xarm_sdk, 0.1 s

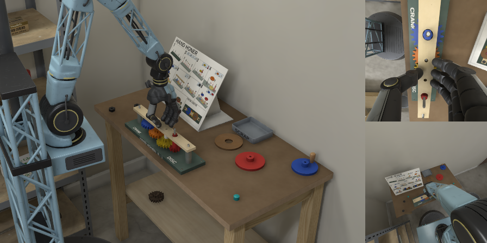R 474 19 115, 1 -1 -100, 99 13 1, 18, tips 0 -19 176, 30 22 178, 0 22 178, -30 22 178. Base. Camera -333 -1745 1321, 39 76 -53, 89 -46 0
arm.set_servo_cartesian([474.1, 18.9, 114.7, 179.3, 0.9, 97.7])
arm.set_gripper_position(100)
arm.move_thumb(0.0, -19.3, 175.9)
arm.move_index(30.3, 22.2, 177.9)
arm.move_middle(0.0, 22.0, 178.5)
arm.move_ring(-30.3, 22.3, 177.9)
base.move(0.0, 0.0, 0.0)

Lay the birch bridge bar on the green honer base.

arm.set_servo_cartesian([474.2, 19.0, 108.5, 179.2, 0.9, 97.7])
arm.set_gripper_position(18)
arm.move_thumb(0.0, -7.0, 171.4)
arm.move_index(30.3, 16.4, 176.3)
arm.move_middle(0.0, 15.0, 176.5)
arm.move_ring(-30.3, 16.6, 176.2)
base.move(-0.1, 0.0, 0.0)
